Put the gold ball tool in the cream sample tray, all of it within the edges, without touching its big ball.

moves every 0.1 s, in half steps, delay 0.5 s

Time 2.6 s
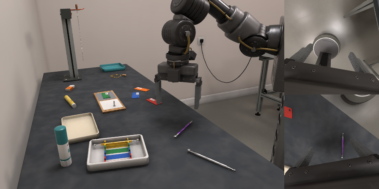C519 R529567417500600500590500457110e537470473 L635543381500600500409500543110e698450379

R457498464509438506483e489522454
R454498464510432507500e491524450
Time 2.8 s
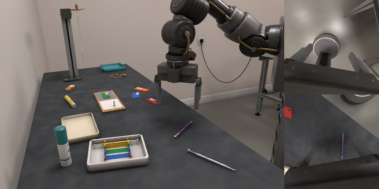C519 R529567417500600500591500457110e537470473 L635543381500600500409500543110e698450379

R452498463510428507489e497520451
R453496462510428507500e499518451
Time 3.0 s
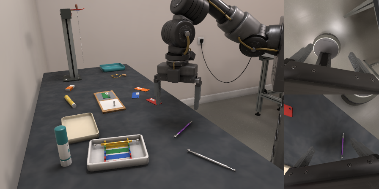C519 R527567415499600502595502468093e538469470 L636543381500600500410500543110e698450379

R452496461510428510489e505512452
R452496461510430510500e509508454
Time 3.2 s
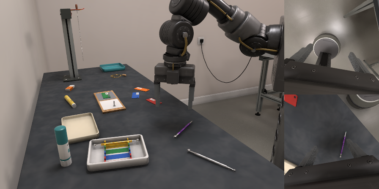C519 R524567413497600504598504483081e537471465 L635543381500600500409500543110e698450379

R452496461509430509489e507512458
R452496461510430507500e504514460
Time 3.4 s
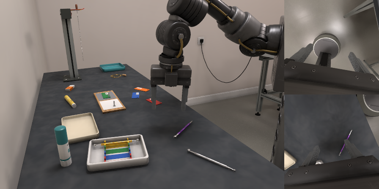C519 R519567409494600506600506507069e537473460 L635543381500600500410500543110e698450379

R452498461510430507489e502518464
R451498459509428509500e503514466
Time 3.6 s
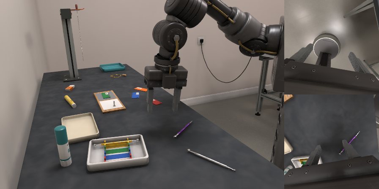C519 R515566405490599507594507532058e537475455 L635543381500600500410500543110e698450379

R452500458509428509489e503514470
R452498458510428510500e500518473
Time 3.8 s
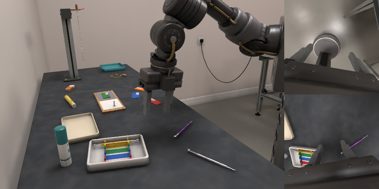C519 R510566401485599507584509554047e538476451 L635543381500600500410500543110e698450379

R454500459510432510489e500522476
R456504463509436509500
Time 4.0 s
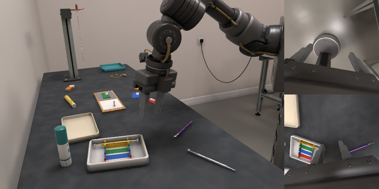C519 R505565397481598506568509573036e538478447 L635543381500600500409500543110e698449379

R464508467507442507500
R473510475506454505500
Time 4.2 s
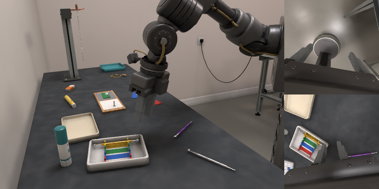C519 R500566392477597504547507588025e539479444 L635543381500600500410500543110e698450379

R484510484505468504500
R493508493501484502500
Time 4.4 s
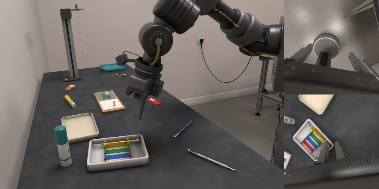C519 R496565388473596502524505597014e539481441 L636543381500600500410500543110e698450379

hold
hold
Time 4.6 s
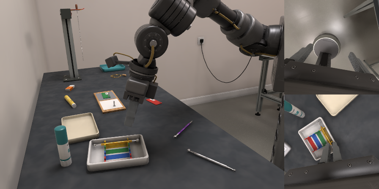C519 R490566384471596498498502600009e539483439 L635543381500600500410500543110e698450379

hold
R493514500500502500500
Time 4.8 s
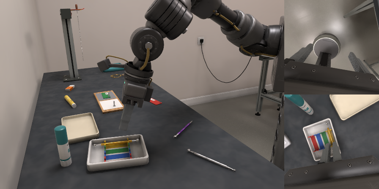C519 R489567382470595496486500599009e540484437 L635543381500600500410500543110e698450379

R486530501500504500500
R483538500
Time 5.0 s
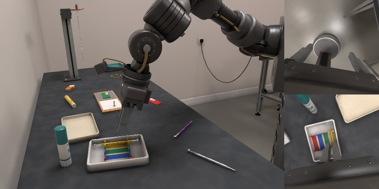C519 R488568381470595495483500599009e539484437 L635543381500600500410500543110e698450379

R484532499
R491520501
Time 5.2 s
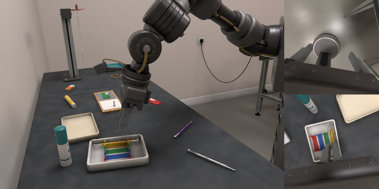C519 R488568381470595495483500599009e539484438 L635543381500600500410500543110e698450379

R497514502
R500512503
